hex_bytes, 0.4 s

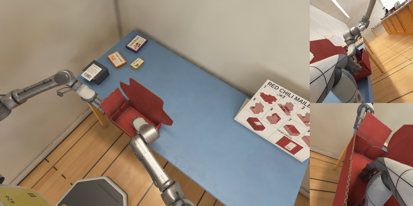R -58 1008 328, 2 100 -2, -50 3 86, 75, tips 11 6 134, 24 97 135, 6 97 135, -11 97 131. L -304 962 455, 31 93 -18, -81 36 47, 104, tips 9 10 133, 25 -112 135, 7 -107 135, -12 -113 131. Base. Camera 1828, 3 89 45, 100 -3 0

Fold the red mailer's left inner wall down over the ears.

80080080080080080042C80080080080D8057FE80080080080080080071A7D37117CB83D8CA40C81E74D8057FE8B88067FF8718018018B2800800800800
